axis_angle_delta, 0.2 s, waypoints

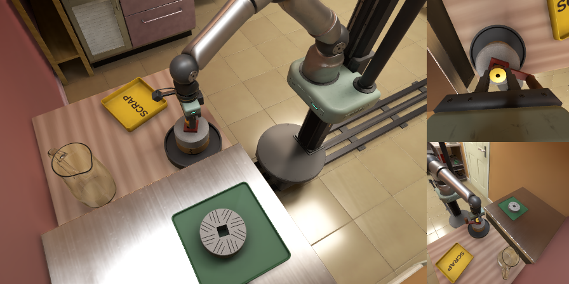R 651 45 168, 0 0 -100, -15 -99 0, 35. Base. Camera 858 595 944, -25 -48 -84, -88 48 0

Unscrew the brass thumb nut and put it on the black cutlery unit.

position: -0.1 0.1 1.8; rotation: -0.41 0.29 -0.87 0.3; gripper: 0.0
base: 0.0 0.0 0.0
